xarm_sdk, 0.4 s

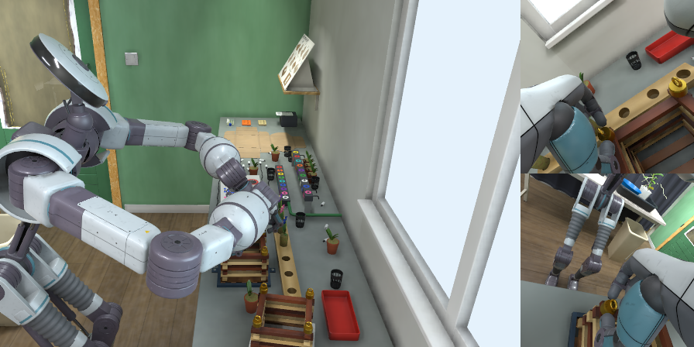R 568 -65 117, 1 1 -100, -93 37 0, 14, tips 24 34 133, 26 83 135, 8 54 93. L 699 66 117, 0 -1 -100, -100 3 0, 14, tips 24 -34 133, 26 -82 135, 8 -55 93. Base. Camera 602 -1278 976, 5 91 -42, 100 -4 3
right.set_servo_cartesian([568.0, -65.3, 117.4, -179.7, 0.5, -111.8])
right.set_gripper_position(98)
right.move_thumb(24.2, 34.4, 132.7)
right.move_index(26.2, 82.6, 134.9)
right.move_middle(8.0, 54.5, 93.0)
left.set_servo_cartesian([698.6, 66.0, 117.0, -179.9, -0.3, -92.0])
left.set_gripper_position(103)
left.move_thumb(23.8, -33.7, 133.1)
left.move_index(25.7, -82.4, 134.9)
left.move_middle(8.3, -54.6, 92.9)
base.move(0.0, 0.0, 0.0)

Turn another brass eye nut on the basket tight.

right.set_servo_cartesian([567.0, -66.1, 117.4, -179.8, -0.2, -110.4])
right.set_gripper_position(95)
right.move_thumb(24.3, 34.6, 132.7)
right.move_middle(8.5, 54.5, 92.7)
left.set_servo_cartesian([698.1, 66.5, 117.9, -179.9, 0.3, -89.9])
left.set_gripper_position(99)
left.move_thumb(23.8, -33.9, 133.0)
left.move_middle(8.5, -54.3, 92.7)
base.move(-0.1, 0.1, 0.0)
